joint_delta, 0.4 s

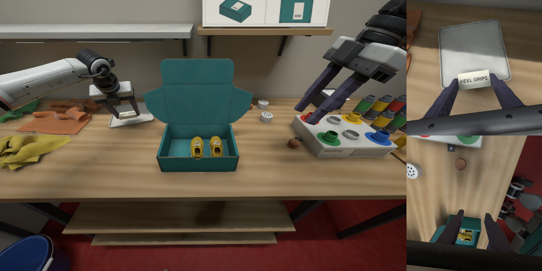R joints 127 40 -117 74 -46 90 -69, 511 -219 1001, -4 31 -95, -99 -15 0, 50. L joints 95 53 -90 77 -108 77 51, 633 420 862, 39 19 -90, 43 -90 0, 73. Torso joints 234. Base. Head 8 42. Camera 153 11 1210, 74 10 -67, 14 -99 0

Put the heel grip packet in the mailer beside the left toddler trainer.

R500501500501500499500500 L536526490568513536533499 B500500500
